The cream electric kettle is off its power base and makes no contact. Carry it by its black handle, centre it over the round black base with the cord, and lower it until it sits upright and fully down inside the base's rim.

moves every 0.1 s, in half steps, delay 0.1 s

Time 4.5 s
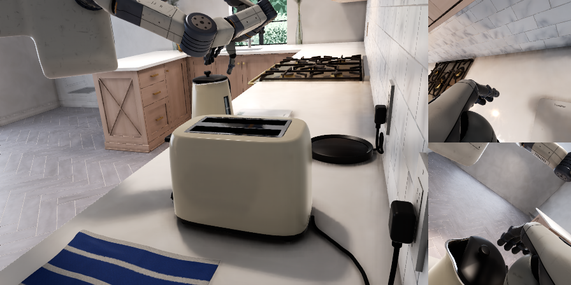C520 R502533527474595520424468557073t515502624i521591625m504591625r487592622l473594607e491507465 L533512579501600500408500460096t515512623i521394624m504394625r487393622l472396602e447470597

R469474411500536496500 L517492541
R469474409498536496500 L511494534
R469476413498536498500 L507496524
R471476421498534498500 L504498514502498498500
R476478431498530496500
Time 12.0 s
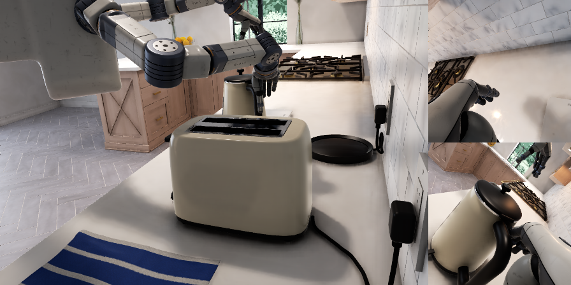C520 R530557494503597525512474596074t515502624i521591626m504592625r488593622l473594607e474517426 L537526588502600500408502460096t515512623i521394624m504394625r487393622l472396602e447485597

R469500459500518500500
R479496473500512500500
R498486492i500501500
R512470506i500501500
R512440508
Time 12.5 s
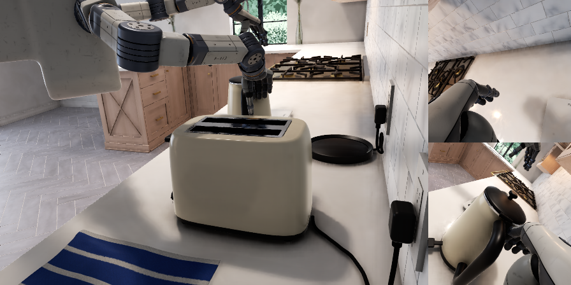C520 R526555487506597525524474594074t515502624i522591626m504592625r488593622l473594607e466508414 L537525588502600500408502460096t515512623i521394624m504394625r487393622l472396602e447485597

R506414504
R502416500
R500434500
R500466500
hold
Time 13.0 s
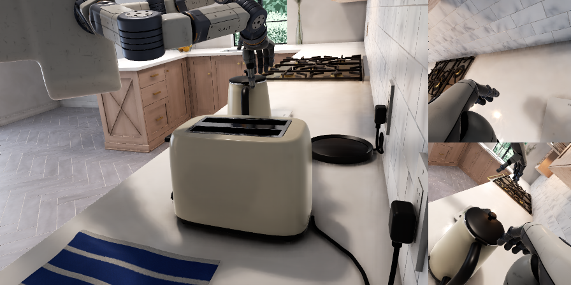C520 R527536488506597525523475594075t515502624i521591626m504592625r488593622l473594607e468503414 L537525588502600500408502460096t515512623i521394624m504394625r487393622l472396602e447485597

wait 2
Rt505503501i500504499m500501500l500499501
Rt532521500i501514497m500511501r500504500l500500501
Rt553547487i503533487m500530497r499519497l497506497
Rt552570468i504540479m500544489r497530492l493515492
Rt519579454i504534479m500547478r495544478l489525482
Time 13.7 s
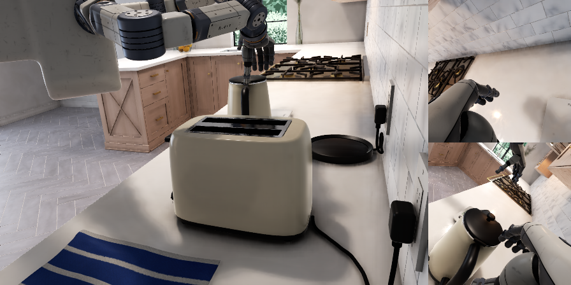C520 R527536488506597525523475594071t545519624i522606622m504604626r487598622l472594607e468503414 L537525588502600500408502460096t515512623i521394624m504394625r487393622l472396602e447485597

Rt489563459i503520484m501529484r496534480l491523481
Rt479535478i501509491m501513490r498520485
Rt489510494i500501499
Rt496501500i499484510m500490506r500499500l499501499
Rt503497502i497459514m500468513r501481511l501491507
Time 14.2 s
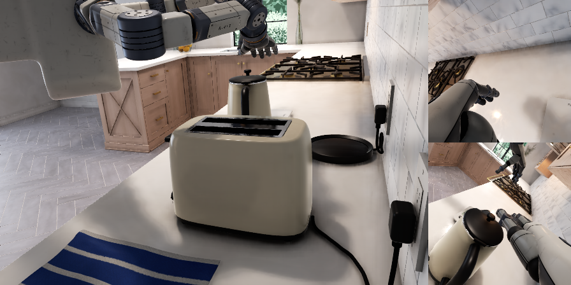C520 R527536488506597525523475594027t559602575i526641599m505649606r483642601l461622586e468503414 L537525588502600500408502460096t515512623i521394624m504394625r487393622l472396602e447485597

Rt505495504i497448505m500449508r503457511l504471513
Rt506495503i498458495m500449499r504443503l507455508
Ri499479494m500468494r503456492l506458497
Ri500492496
Rt501499501m500495497l501490495
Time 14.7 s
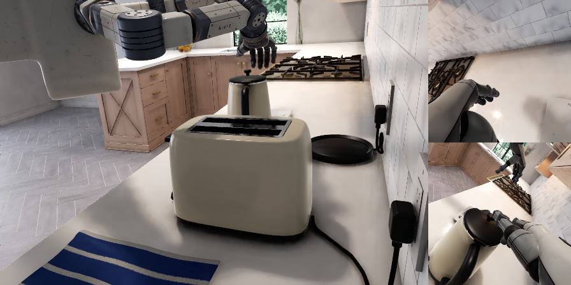C520 R527536488506597525523475594000t564597579i523583607m505589614r487585610l467579597e468503414 L537525588502600500408502460096t515512623i521394624m504394625r487393622l472396602e447485597

Rt500499501
R502496504502504502500
R506492510504510504500
R511486518506516508500
R513482526508522510500
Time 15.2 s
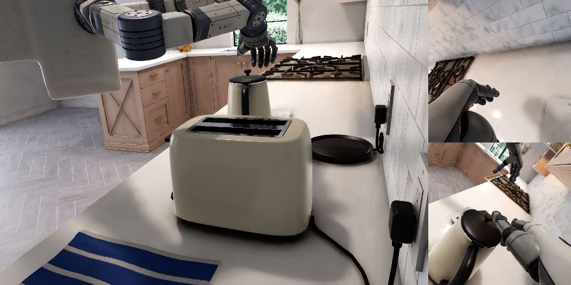C520 R527535489505596526527474593000t564596580i523581605m505584611r487578606l468569592e468503414 L537525588502600500408502460096t515512623i521394624m504394625r487393622l472396602e447485597

R517478529510526512500
R517478531510528514500
R517476531512530514500
R517478531512532512500
R515480529512532512500
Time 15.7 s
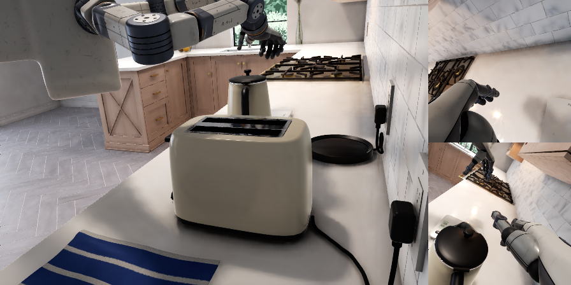C520 R531529497502594534552470580000t564596580i523581605m505584611r487578606l468569592e471505417 L537525588502600500408502460096t515512623i521394624m504394625r487393622l472396602e447485597

R513482528514532510500
R513486524516532509500
R511488522516532507500
R509490520518532507500
R507492516518532505500
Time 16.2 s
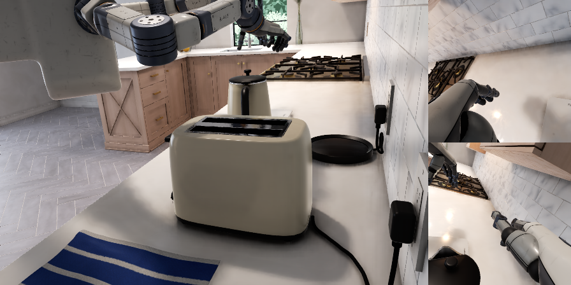C520 R535524504505589546575466556000t564596580i523581605m505584611r487578606l468569592e472506418 L537525588502600500408502460096t515512623i521394624m504394625r487393622l472396602e447485597

R504494512520530505500
R502498510520530503500
R500502508522530503500e490512496
R498506504522530503500
R498510498522528501500
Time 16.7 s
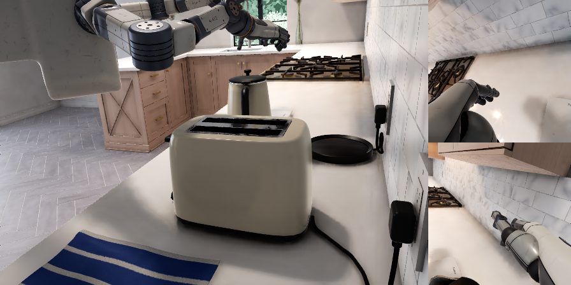C520 R537523508517579559589462526000t564596580i523581605m505584611r487578606l468569592e470508417 L537525588502600500408502460096t515512623i521394624m504394625r487393622l472396602e447485597

R496512496526528501500
R492516492526526499500
R490522488528524499500
R487526484528522499500
R483530481530522499500
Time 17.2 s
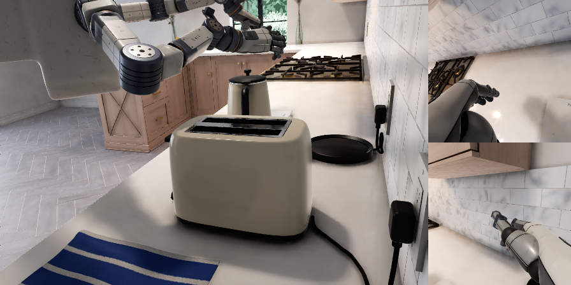C520 R535526507533564570592460494000t564596580i523581605m505584611r487578606l468569592e462520418 L537525588502600500408502460096t515512623i521394624m504394625r487393622l472396602e447485597

R481534475530522497500
R479538471530518497500
R477544467532516499500
R477546463532514499500
R475548461534512499500
